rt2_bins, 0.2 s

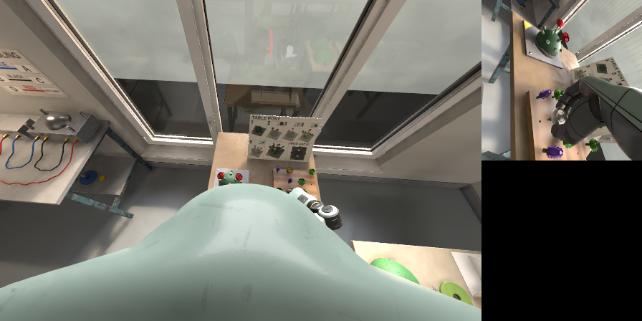R 342 -270 88, 18 -20 -96, 73 69 -1, 33, tips 19 29 148, 31 82 150, 7 81 149, -14 50 69. Base. Camera 96 4 943, 49 3 -87, 6 -100 0

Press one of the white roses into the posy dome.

0 128 128 129 128 128 128 215 128 128 128 128 127 127 128 128 128 128 129 127 128 128 128
